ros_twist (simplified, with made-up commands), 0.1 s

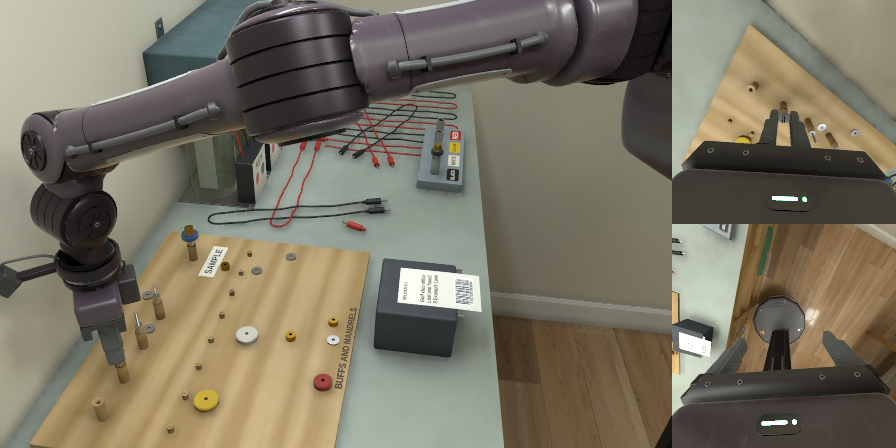R 300 -67 323, 0 0 -100, 0 -100 0, 110. L 206 734 70, 1 0 -100, 100 8 1, 16. Base. Camera -377 631 635, 78 -25 -58, -30 -95 1

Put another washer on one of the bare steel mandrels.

right_twist: {linear: {x: 0.000, y: 0.000, z: 0.000}, angular: {x: 0.00, y: 0.00, z: 0.00}}
right_gripper: {position: 0.110}
left_twist: {linear: {x: 0.000, y: 0.003, z: -0.024}, angular: {x: 0.00, y: 0.00, z: 0.00}}
left_gripper: {position: 0.000}
cmd_vel: {linear: {x: 0.000, y: 0.000}, angular: {z: 0.00}}
